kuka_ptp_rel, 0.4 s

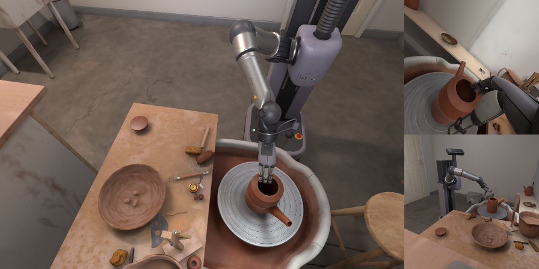R joints 138 37 32 94 -74 -32 49, 599 -159 151, 3 18 -98, 100 -3 2, 81, tips 13 -9 104, 18 86 105, 3 86 106, -11 87 103. Torso joints 494. Camera 935 -310 819, -54 -13 -83, -19 98 -2

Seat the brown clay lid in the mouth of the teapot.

PTP_REL {A1 10.13, A2 9.05, A3 -11.14, A4 5.10, A5 -7.17, A6 -1.39, A7 3.73}
SET_middle({middle_x -0.1, middle_y 1.4, middle_z 0.1})
